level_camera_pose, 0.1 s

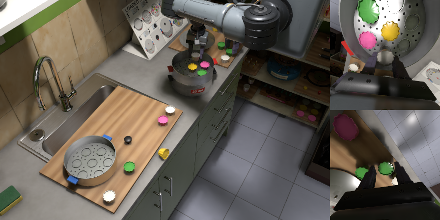R 339 1085 1417, 0 100 0, 49 0 -87, 53. L 140 1008 1273, 0 100 0, -96 0 28, 44. Base. Camera 1138, -1 74 67, 100 1 0
R585771604500600500549500413053 L535752568500600500404500528044 B500500500

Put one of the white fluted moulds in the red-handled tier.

R585774604500600500549500413053 L535757568500600500404500528034
